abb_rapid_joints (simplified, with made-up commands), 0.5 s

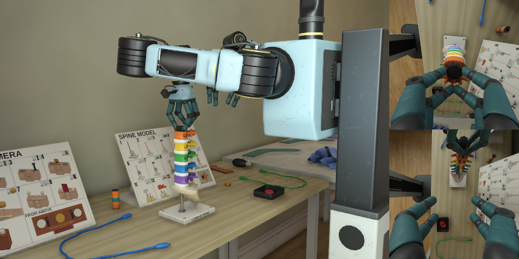R joints 86 48 -65 111 -75 94 -115, 424 -104 371, -1 34 -94, 100 2 0, 61, tips 19 -39 131, 19 38 131, -19 38 131, -19 -39 131. L joints 100 32 -91 102 -80 88 74, 449 61 304, 0 -8 -100, 100 7 0, 21, tips 19 19 130, 19 -18 131, -19 -5 127, -19 5 127. Torso joints 718. Base. Camera -386 934 466, 66 -73 -15, -74 -67 -1
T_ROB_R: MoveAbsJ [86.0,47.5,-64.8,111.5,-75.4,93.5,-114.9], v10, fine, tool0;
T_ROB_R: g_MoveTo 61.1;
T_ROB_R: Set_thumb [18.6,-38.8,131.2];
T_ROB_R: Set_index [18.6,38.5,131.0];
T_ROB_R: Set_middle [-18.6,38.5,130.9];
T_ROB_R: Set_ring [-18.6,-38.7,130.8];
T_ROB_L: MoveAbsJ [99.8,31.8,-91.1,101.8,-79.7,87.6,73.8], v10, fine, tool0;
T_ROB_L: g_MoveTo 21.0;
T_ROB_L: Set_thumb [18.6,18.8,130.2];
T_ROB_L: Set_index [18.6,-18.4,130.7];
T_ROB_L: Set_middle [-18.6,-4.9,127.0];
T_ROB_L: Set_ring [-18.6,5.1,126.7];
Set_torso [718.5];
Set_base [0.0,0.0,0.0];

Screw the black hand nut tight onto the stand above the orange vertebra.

T_ROB_R: MoveAbsJ [86.0,47.5,-64.8,111.6,-75.4,93.5,-114.8], v10, fine, tool0;
T_ROB_R: g_MoveTo 61.4;
T_ROB_R: Set_thumb [18.6,-39.2,131.1];
T_ROB_R: Set_index [18.6,38.6,130.8];
T_ROB_R: Set_middle [-18.6,38.1,131.2];
T_ROB_R: Set_ring [-18.6,-38.5,130.7];
T_ROB_L: MoveAbsJ [96.0,31.8,-86.7,101.6,-78.5,95.2,0.9], v40, fine, tool0;
T_ROB_L: g_MoveTo 6.3;
T_ROB_L: Set_thumb [18.6,-8.1,116.3];
T_ROB_L: Set_index [18.6,22.4,104.7];
T_ROB_L: Set_middle [-18.6,23.0,106.0];
T_ROB_L: Set_ring [-18.6,-22.7,106.8];
Set_base [-0.3,-0.1,0.0];
